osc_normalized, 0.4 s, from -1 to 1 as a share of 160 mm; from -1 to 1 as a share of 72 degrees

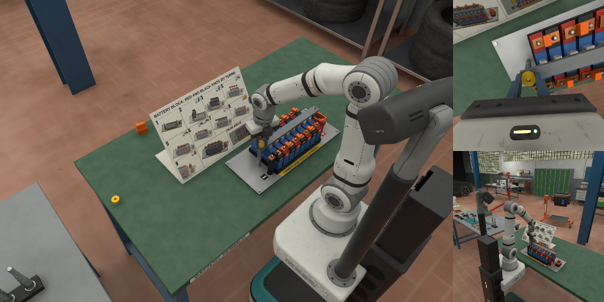R 401 11 145, 0 -1 -100, -28 -96 1, 27. Base. Camera -139 691 1117, 47 -44 -76, -69 -72 -1

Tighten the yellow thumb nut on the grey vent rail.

[0.000, 0.000, 0.000, 0.004, 0.001, -0.628, 0.69, 0.000, 0.000, 0.000]
